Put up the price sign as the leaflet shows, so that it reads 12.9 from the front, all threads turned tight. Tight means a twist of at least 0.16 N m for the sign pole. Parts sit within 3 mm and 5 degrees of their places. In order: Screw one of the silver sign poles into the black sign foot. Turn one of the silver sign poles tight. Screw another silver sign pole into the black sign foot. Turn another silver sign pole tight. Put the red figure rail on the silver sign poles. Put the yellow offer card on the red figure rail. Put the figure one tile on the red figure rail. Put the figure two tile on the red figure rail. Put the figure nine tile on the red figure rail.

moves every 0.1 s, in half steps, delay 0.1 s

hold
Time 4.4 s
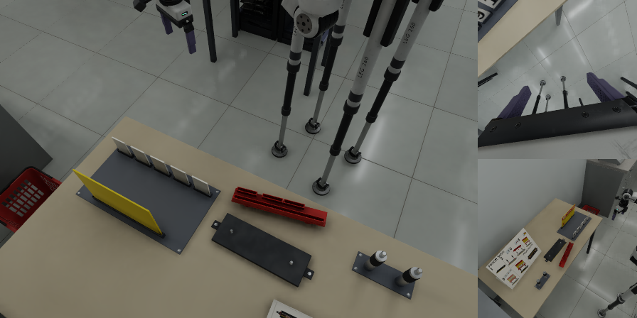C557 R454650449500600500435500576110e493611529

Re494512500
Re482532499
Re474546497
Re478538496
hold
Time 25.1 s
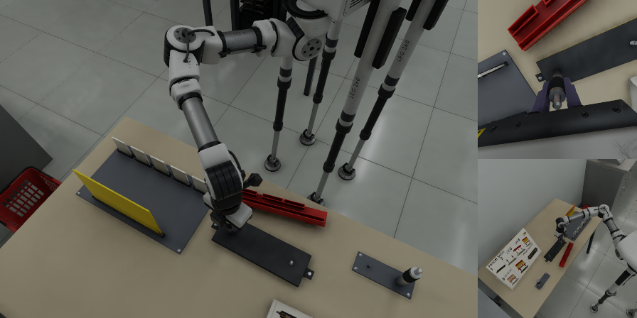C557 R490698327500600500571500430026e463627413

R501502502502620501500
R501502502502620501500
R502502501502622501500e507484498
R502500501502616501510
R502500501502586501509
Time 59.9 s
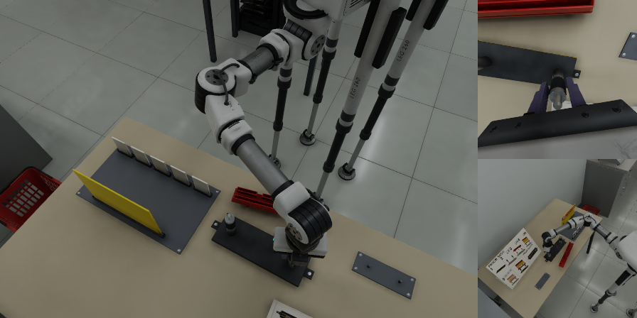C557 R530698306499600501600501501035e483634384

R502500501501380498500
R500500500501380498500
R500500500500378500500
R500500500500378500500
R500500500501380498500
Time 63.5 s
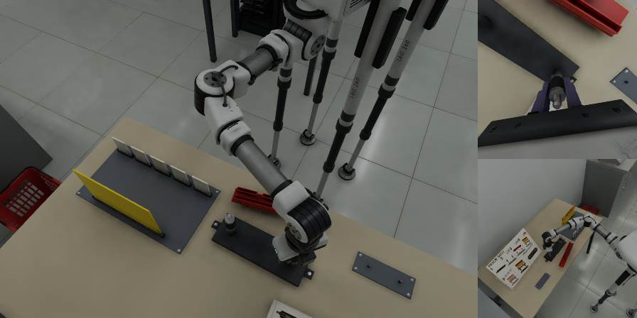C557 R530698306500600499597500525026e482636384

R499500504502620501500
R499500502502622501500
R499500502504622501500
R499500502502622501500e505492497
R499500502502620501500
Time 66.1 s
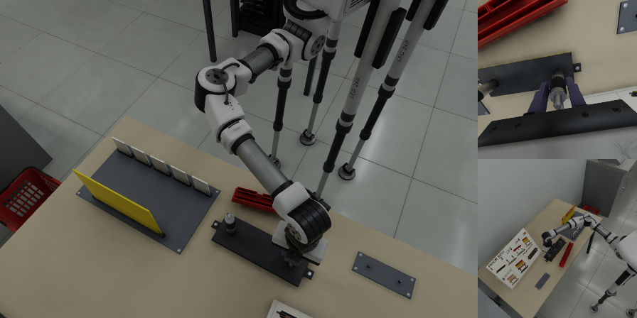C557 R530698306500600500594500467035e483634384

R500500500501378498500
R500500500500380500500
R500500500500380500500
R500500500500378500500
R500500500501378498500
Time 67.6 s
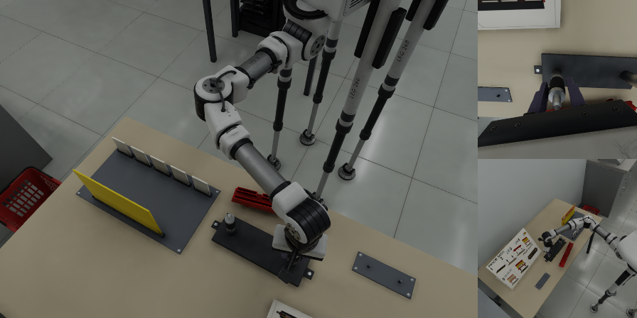C557 R530698306501600500401501512035e482640384

R500500500500440500500
R500498500500470500500
R500500500500490500500
hold
hold
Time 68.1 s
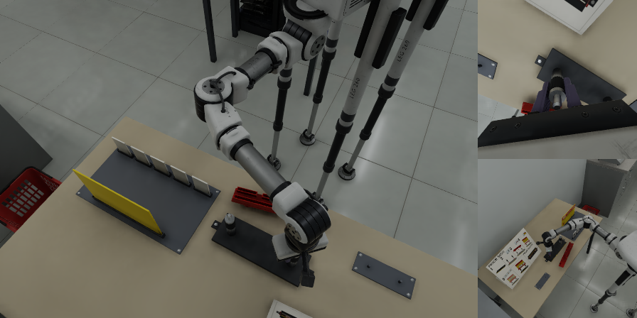C557 R530698306500600500404500474026e482641384

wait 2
R500500500500550500500
R500500500499600502500e500502500
R498500499499620502500
R498500499499620502500
R498500499499620502500
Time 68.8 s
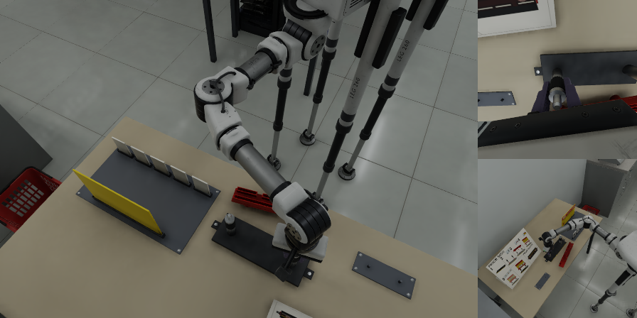C557 R530698306501600500409501541026e482641384

R498500499499622502500
R498500499499622502500
R498500499499620502500
R498500501501620502500
R498500501501622502500
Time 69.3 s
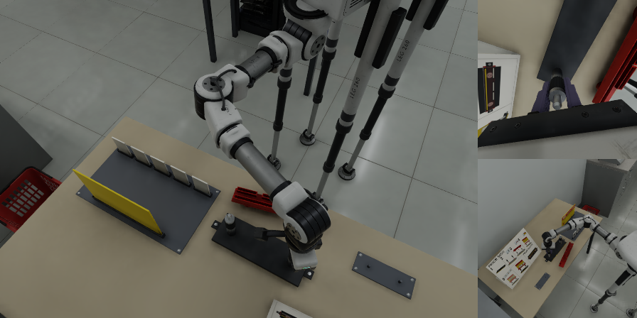C557 R530698306501600499497501600026e482639384

R498500501501622502500
R498500501501622502500
R498500501501622502500
R498500501501622502500
R498500501501620502500
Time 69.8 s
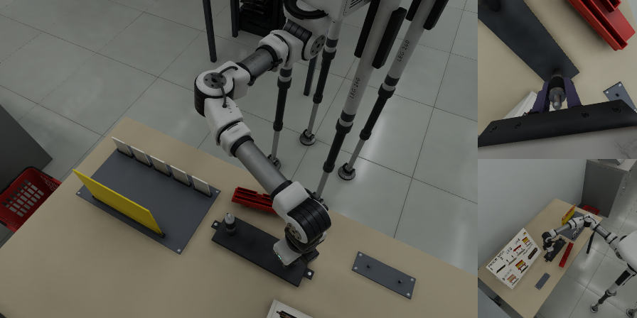C557 R530698306500600499589500546026e482637384

R498500501501620502500e505496495
R499500502502622501500
R499500502502622501500
R499500502502622501500
R499500502502622501500
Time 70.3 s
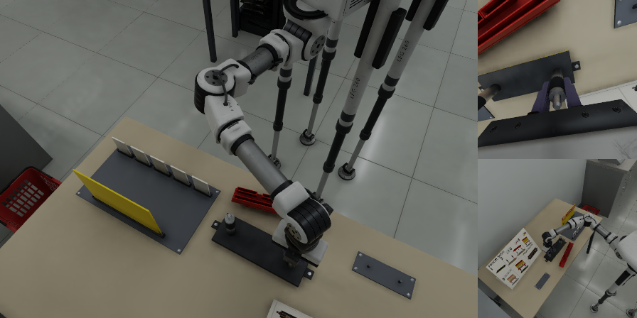C557 R530698306500600499580499440026e483635384

R499500502502620501500
R499500502502620501500
R499500502502622501500
R499500502502616501510
R500500500502590501509
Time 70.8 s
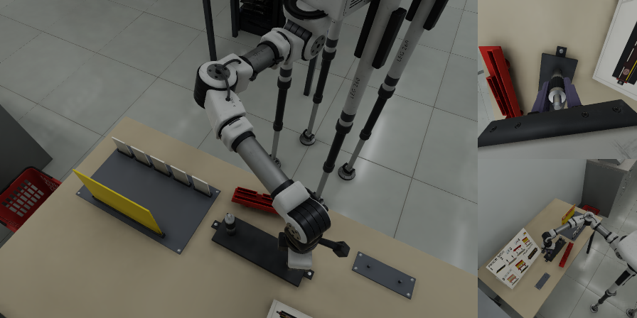C557 R530699306500600500481500402026e483630384

R500500500502560501500
R500500500500530500500
R500498500500510500500
hold
hold
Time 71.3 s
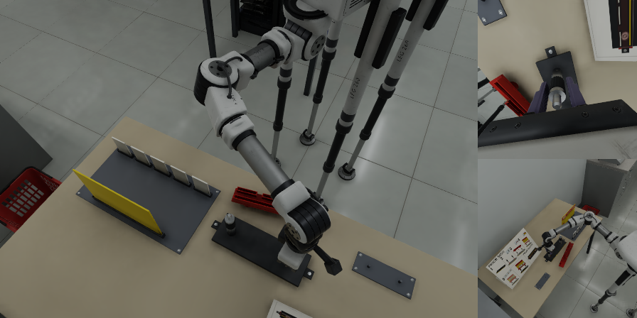C557 R530698306500600500445500416035e484628384

hold
hold
R500500500500450500500
R500500500501400498500
R500500500501380498500
R499502502500378500500
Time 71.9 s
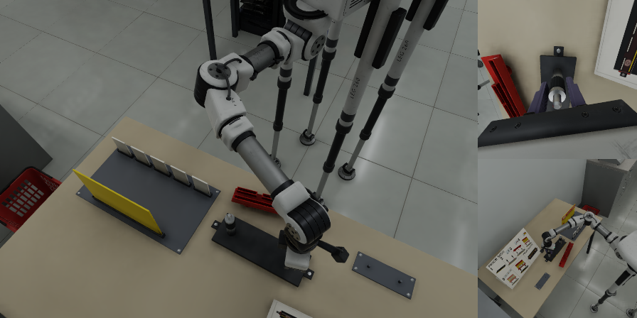C557 R530698306501600500489500401035e484630384

R500502500500378500500
R500500500500380500500
R500500500500380500500
R500500500500378500500
R500500500501378498500
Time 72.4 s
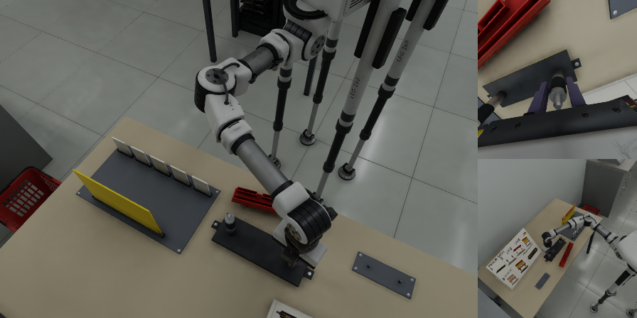C557 R530698306500600500585500447035e483633384

R500500500500380500500
R500500500500380500500
R502500501500378500500
R500500500501378498500
R500500500501380498500
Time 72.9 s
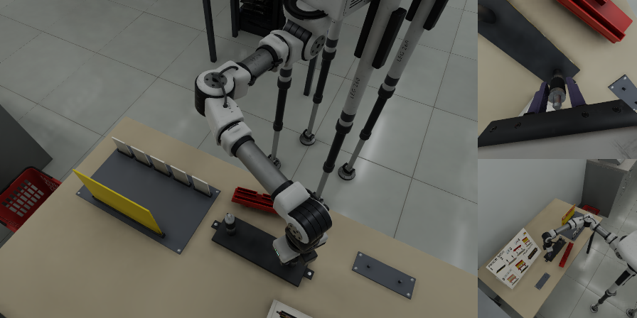C557 R530698306499600500584501554035e482636384

R500500500500380500500
R500500500500378500500
R500500500500378500500
R500500500500380500500
R500500500502380501500
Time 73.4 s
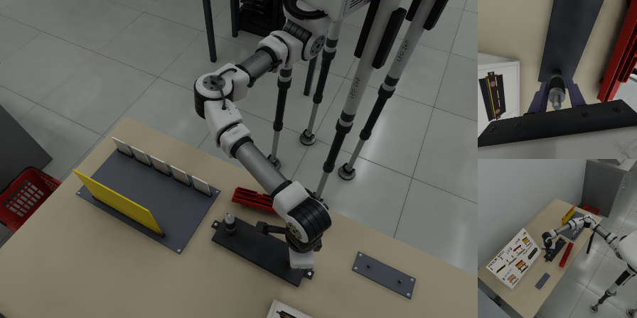C557 R530698306500600499488501599035e482639384

R500500500502378499500
R501500498501378498500
R500500500501380498500
R500500500500380500500
R500502500500384500465
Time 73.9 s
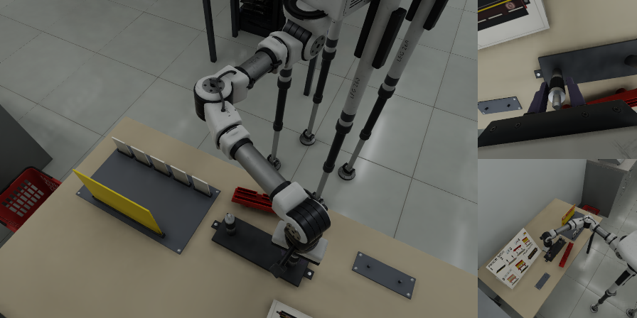C557 R530698306501600500406501533035e482640384

R500502500500408500500
R500500500500438500500
R500498500500470500500
R500500500500490500500
hold
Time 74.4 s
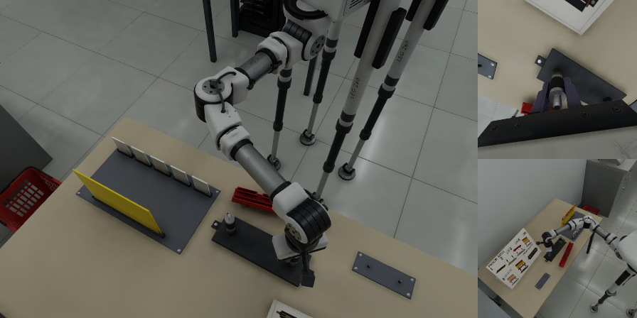C557 R530699306500600500404500473026e482641384

hold
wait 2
R500500500500550500500
R500500500500600500500e500500500
R500500500499620502500
R498500499499620502500
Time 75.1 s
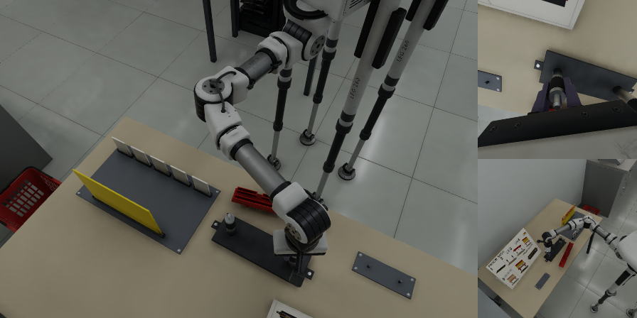C557 R530699306501600500400501508026e482641384

R498500499499622502500
R498500499499622502500
R498500499499622502500
R498500501499620502500
R498500501501620502500e503498497
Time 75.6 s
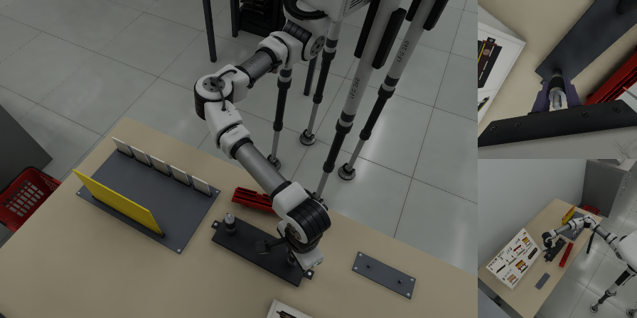C557 R530699306501600499464501593026e482639384

R498500501501622502500
R498500501501622502500
R498500501501622502500
R498500501501622502500
R498500501501622502500
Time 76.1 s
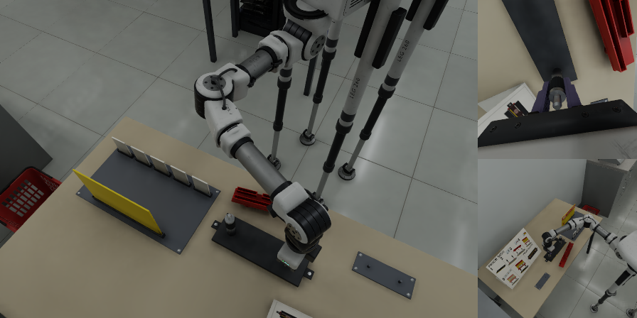C557 R530699306500600499568500573026e482638384

R498500501501620502500
R498500501501620502500
R499500502501622502500
R499500502502622501500
R499500502502622501500
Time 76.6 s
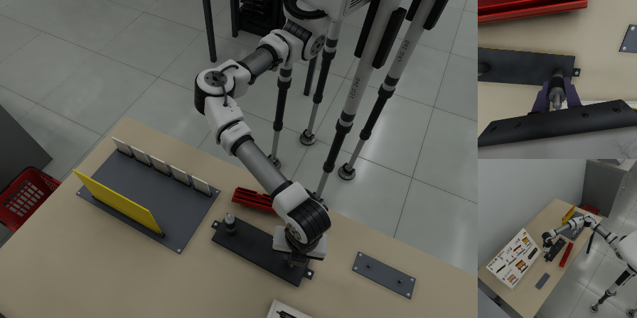C557 R530699306500600499596500470026e482635384

R499500502502620501500
R499500502502620501500
R499500502502622501500
R499500502502622501500e505492497
R499500502502616501510
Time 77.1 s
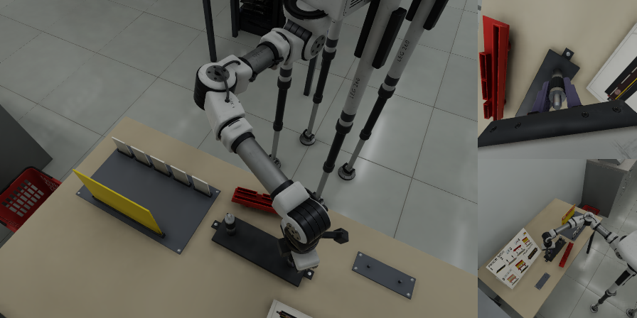C557 R530699306500600499515499401026e483631384

R499500502502592501509
R500500500502562501500
R500500500502532501500
hold
hold
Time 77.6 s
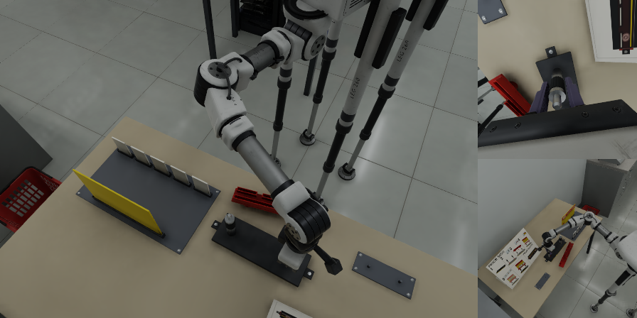C557 R530699306500600500446500416036e484629384

hold
hold
hold
R500500500500452500500
R500500500501404498500
R499500502501386498500
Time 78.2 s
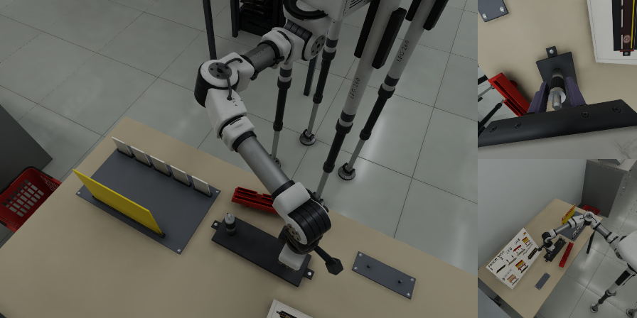C557 R530699306500600500457500410035e484630384

R498500501500386500500
R500500500500384500500
R500500500500384500500
R500500500501384498500
R500500500501384498500
